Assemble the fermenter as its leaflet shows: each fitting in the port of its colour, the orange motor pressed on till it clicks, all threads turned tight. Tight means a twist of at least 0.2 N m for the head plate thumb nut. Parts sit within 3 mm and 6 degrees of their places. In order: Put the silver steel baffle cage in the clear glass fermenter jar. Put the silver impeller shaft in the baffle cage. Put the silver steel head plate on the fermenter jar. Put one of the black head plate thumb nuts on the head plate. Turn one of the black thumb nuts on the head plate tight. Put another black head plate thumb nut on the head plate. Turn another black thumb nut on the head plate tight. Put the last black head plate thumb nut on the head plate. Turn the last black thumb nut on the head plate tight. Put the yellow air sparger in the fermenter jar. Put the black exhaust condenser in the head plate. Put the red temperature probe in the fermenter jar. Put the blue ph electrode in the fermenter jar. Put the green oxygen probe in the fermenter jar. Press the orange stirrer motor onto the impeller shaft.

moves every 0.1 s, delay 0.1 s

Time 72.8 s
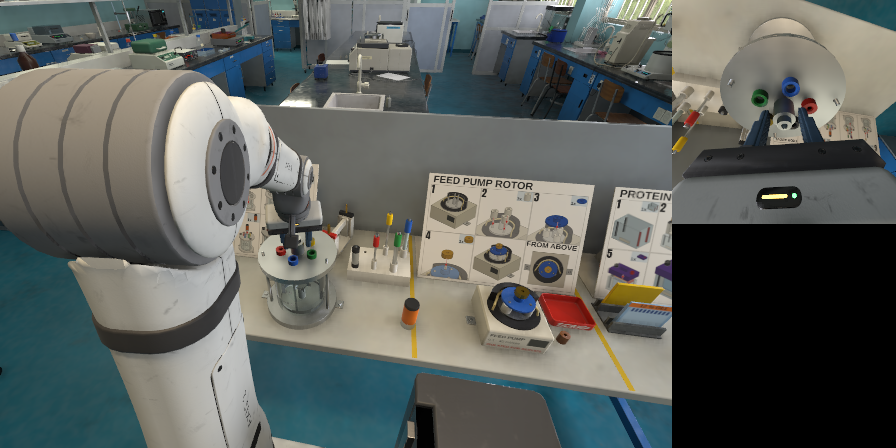C537 R479619386496595530401501484040e475520286 E420537

R502469500500501500500
R510472499500504500500
R521482497500507500500
R535493496501511500500
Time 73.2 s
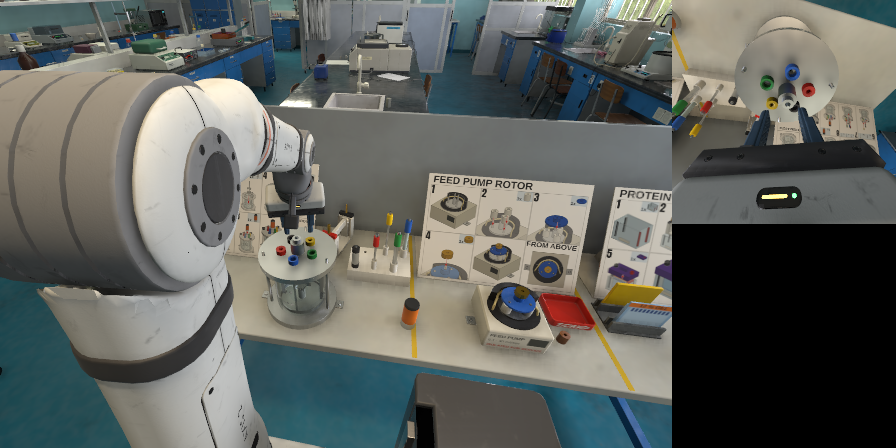C537 R483609386498595531401501489040e475520281 E420537

R546502495501515500500
R551510495501517500500
R552515495501517500500
R552517494501517499500
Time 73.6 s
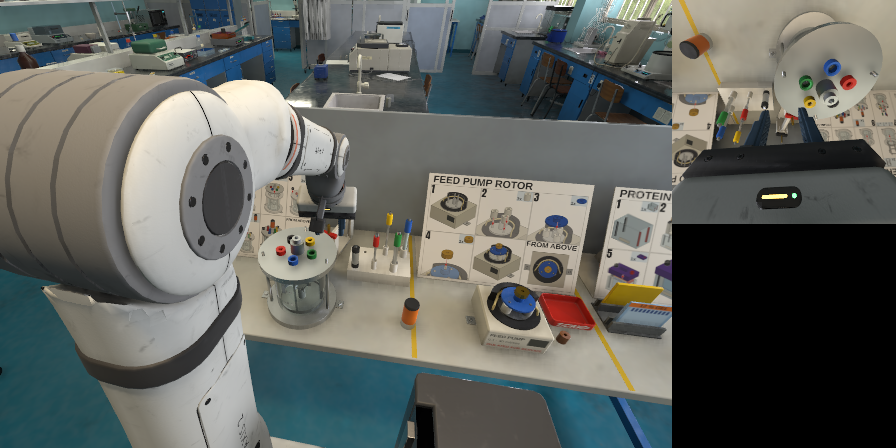C537 R503612384504595532401500512040e477520282 E420537

R552517493501517499500
R551517494501517500500
R549516494501517500500
R543514495501515499500
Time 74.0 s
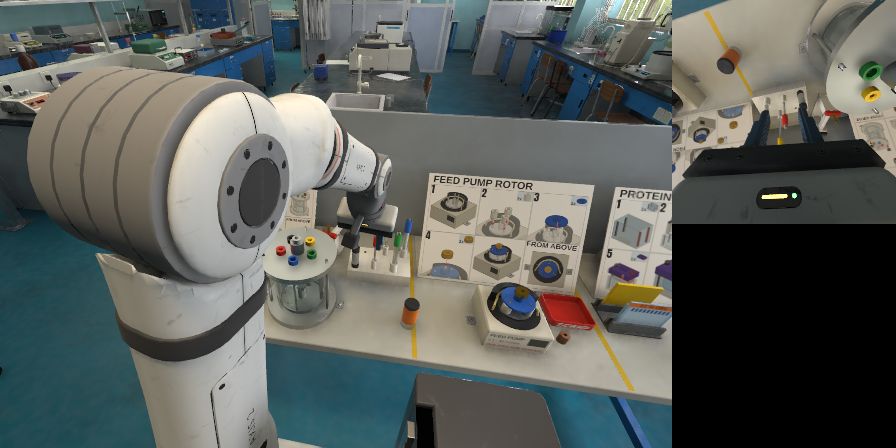C537 R524619381512594531406500535040e482521287 E420537

R536512496501512499500
R527509497500509499500
R520507498500507500500
R512504499
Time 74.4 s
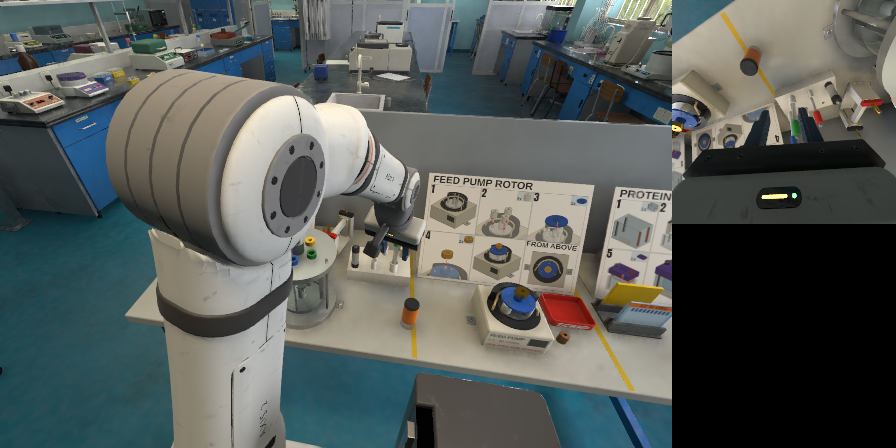C537 R536623379516594530412500548040e486522291 E420537

R507502499500502499500
R503501499500501499500
R501501499500501500500
R501500500
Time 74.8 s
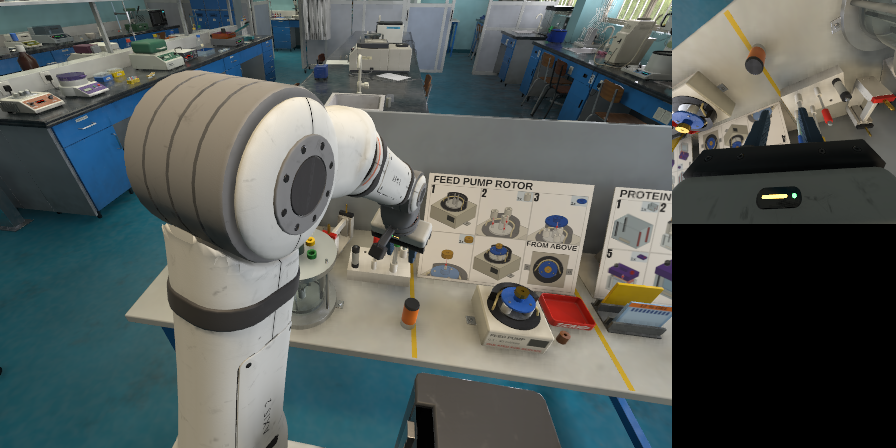C537 R538624379517594530413500550040e487522291 E420537

hold
hold
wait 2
B497500500
B493500500
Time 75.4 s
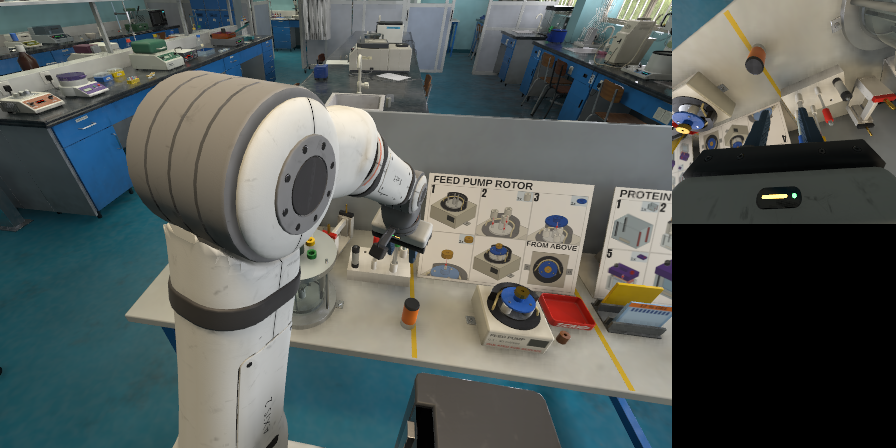C537 R539624379517594530414500550040e487522292 E420537

B490500500
B486500499
B482500499
B479500499
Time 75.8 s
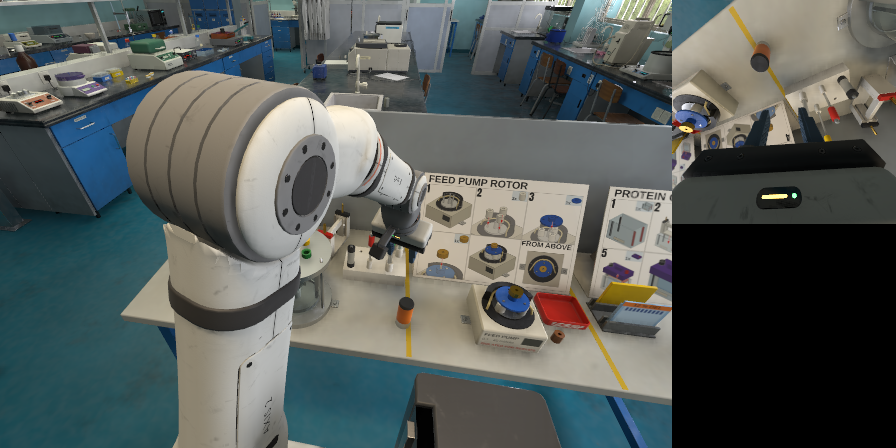C537 R539624379517594530414500550040e488522291 E420537

B475500498
B472500498
B469500497
B465500497
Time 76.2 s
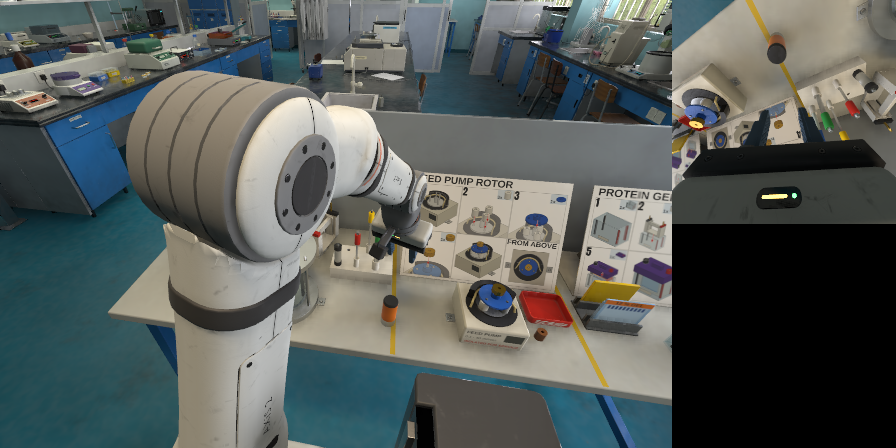C537 R539624379517594530414500550040e489522291 E420537

B462500496
B459500496
B457501495
B454501495
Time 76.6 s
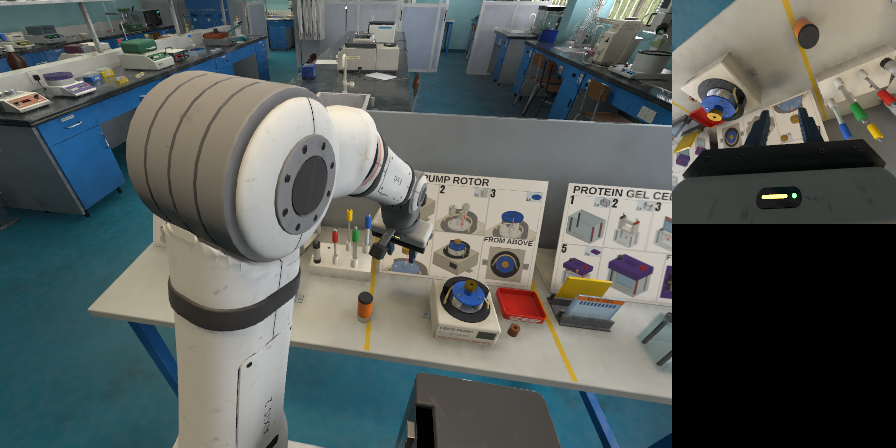C537 R539624379517594530414500550040e489522291 E420537

B452501496
B450501497
B448501497
R499500500 B447501498
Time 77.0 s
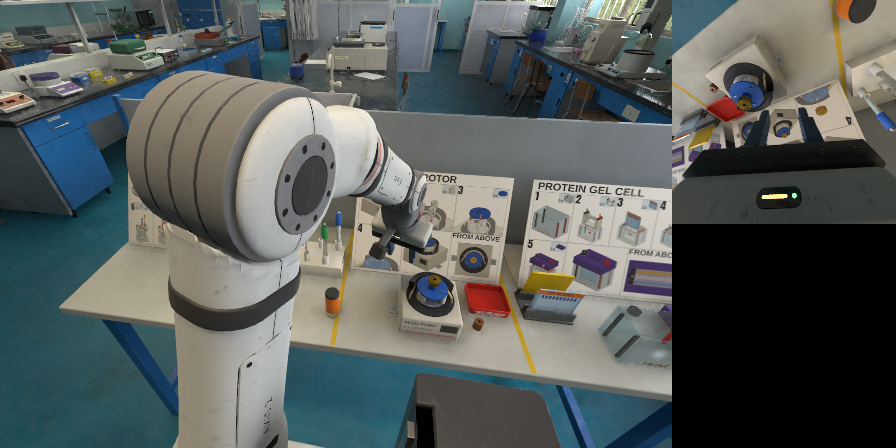C537 R539624379517594530414500550040e490522291 E420537

B445502499
B444502499
B443502501
B443501502
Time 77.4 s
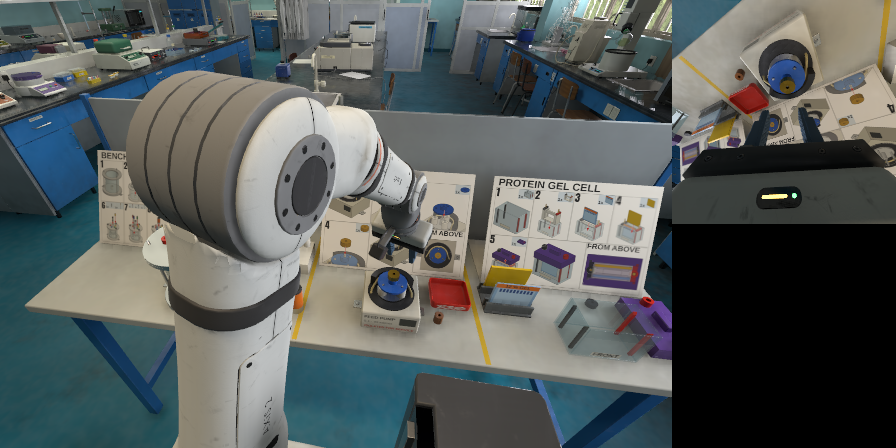C537 R538624379517594530414500550040e490522291 E420537

B442501502
B442501502
B442501501
B443501501
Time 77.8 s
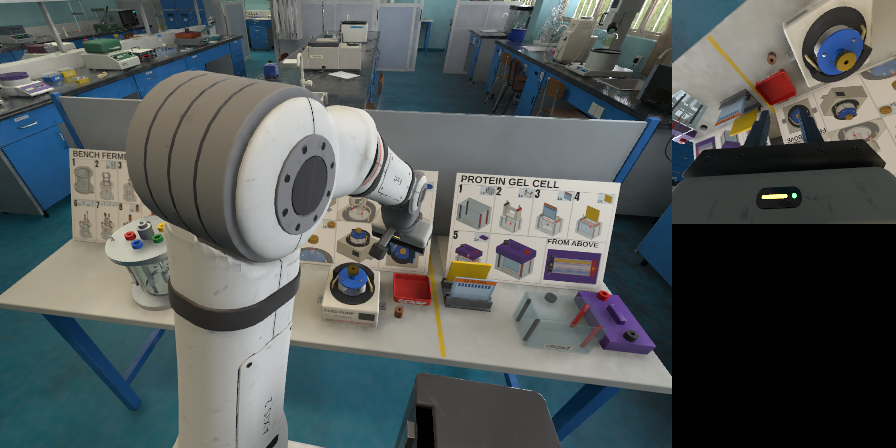C537 R538624379517594530414500550040e490522291 E420537

B443501501
B444501501
B445501501
B447501501
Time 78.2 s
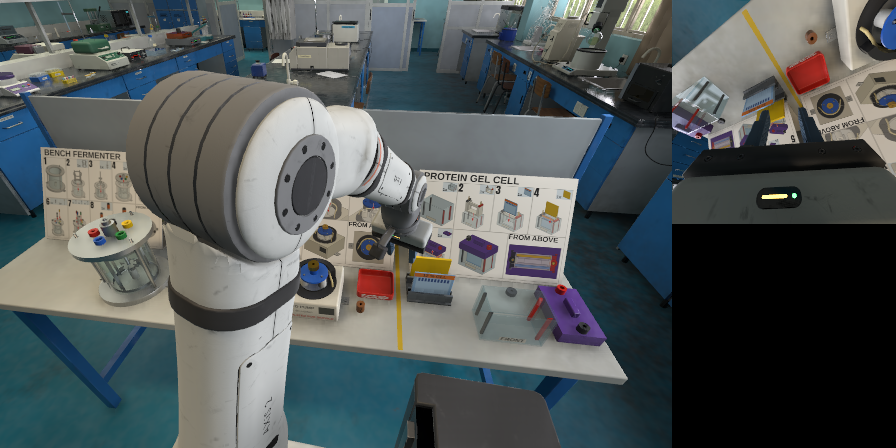C537 R538624379517594530414500550040e489522291 E420537

B449501502
B450502503
B452502504
B454501505
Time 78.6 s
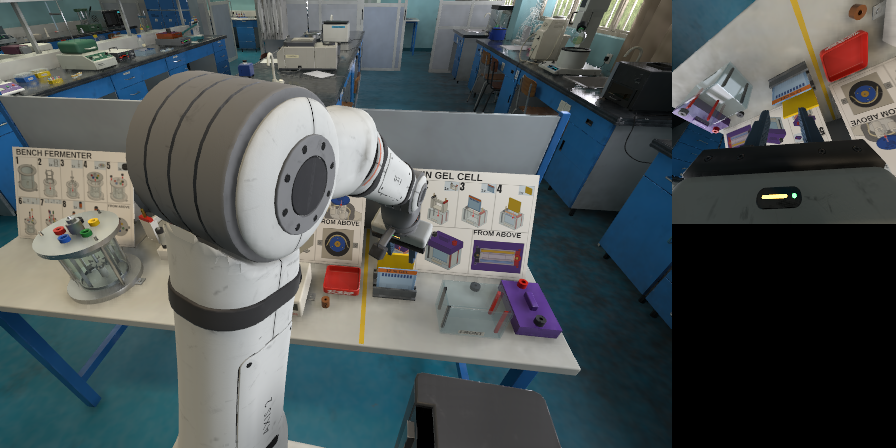C537 R539624379517594530414500550040e489522291 E420537

B457501506
B460501506
B462501505
B465501505
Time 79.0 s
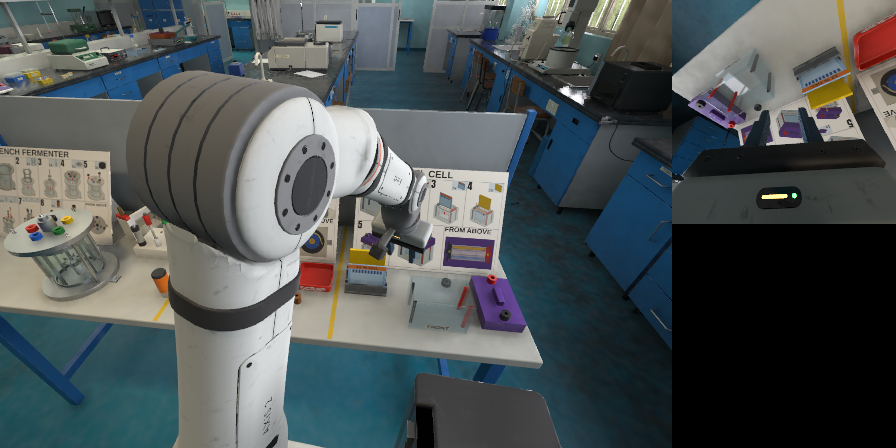C537 R538624379517594530414500550040e489522291 E420537

B468501504
B472501505
B475501505
B479501505
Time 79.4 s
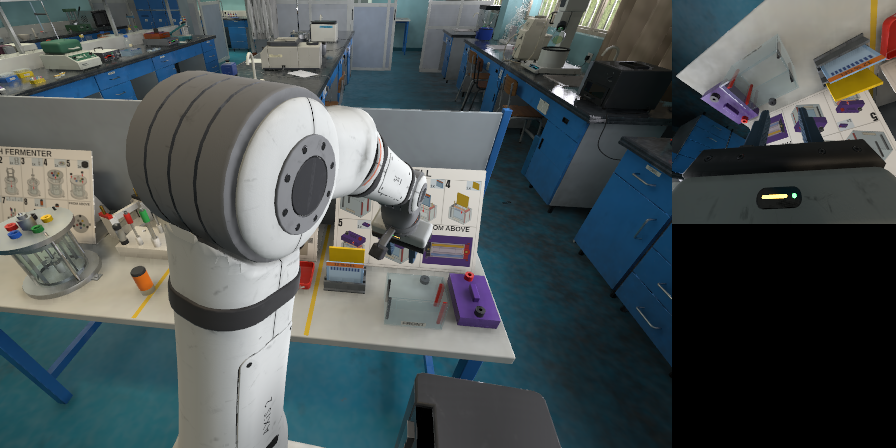C537 R538624379517594530414500550040e488522291 E420537

B482501505
B486501505
B490501505
B494501505
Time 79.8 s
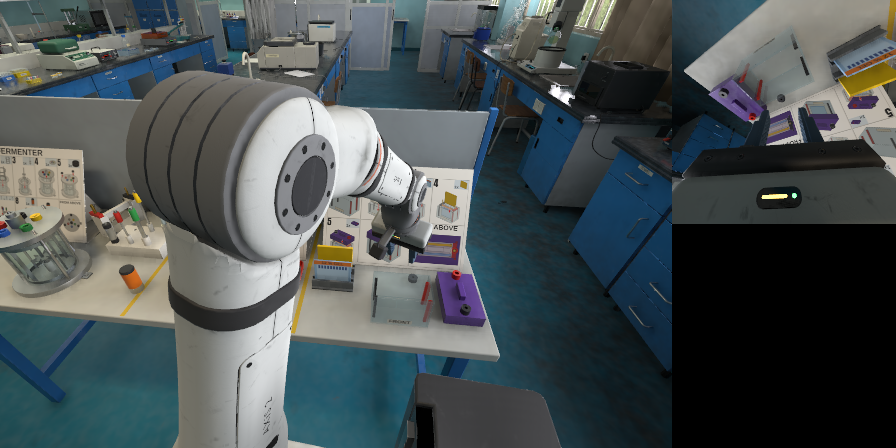C537 R538624379517594530414500550040e487522292 E420537

hold
hold
hold
hold
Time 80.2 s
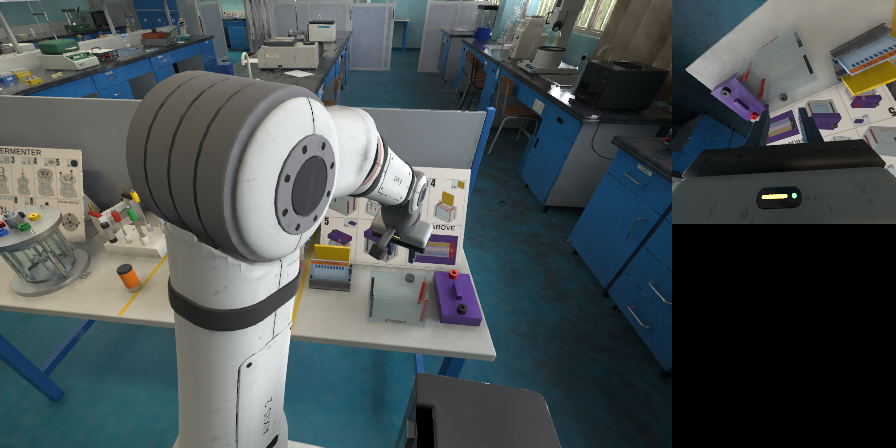C537 R539624379517594530414500550040e487522292 E420537

hold
R505501507497496501500 B500500500
R510503516493490502500
R518507529489484503500
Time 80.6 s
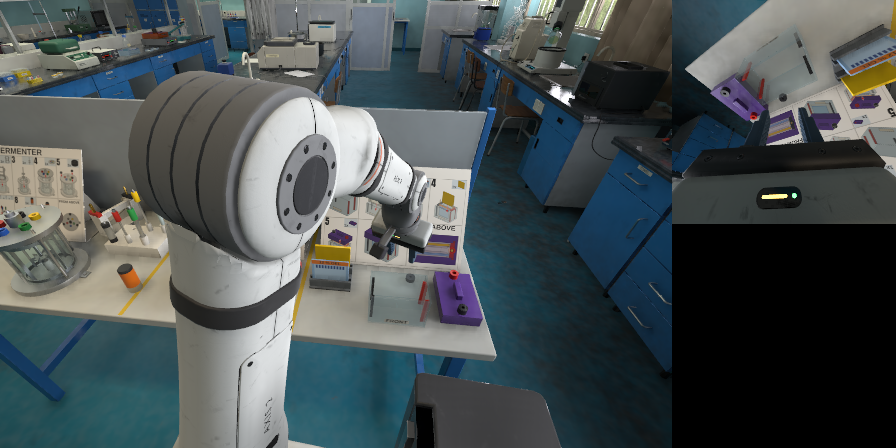C537 R540624381515595528412501547040e490524296 E420537

R523508536486479503500
R526509540484477503500
R526510539484477504500
R520517531487482503500
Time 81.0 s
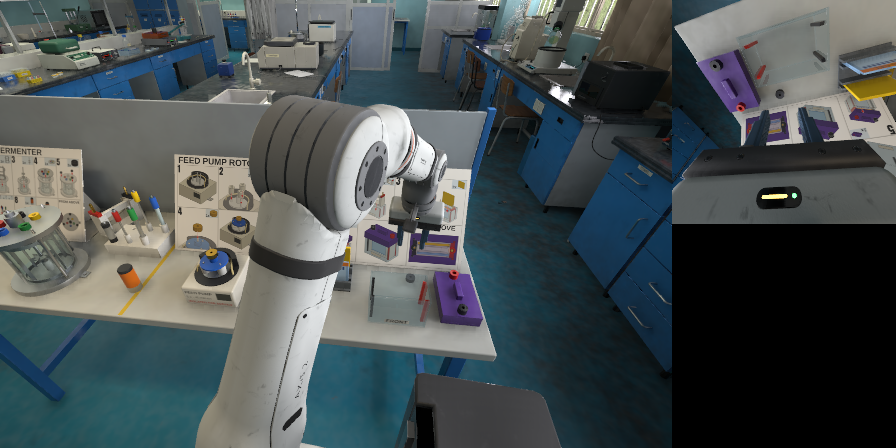C537 R549627396505599510402503518040e503537318 E420537

R514526521491488502500
R507538510496494500500
R503548503499498500500
R500548500
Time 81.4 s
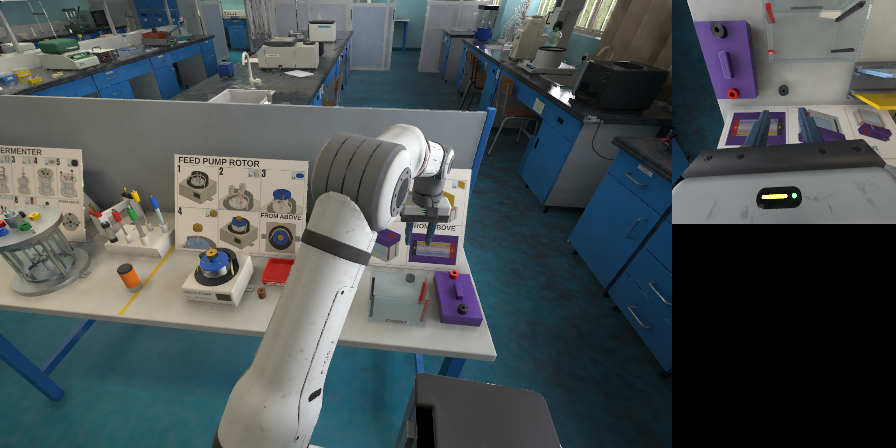C537 R555640403501600499400501503040e510548330 E420537

R500542500
R500532500
R500524500
R500515500
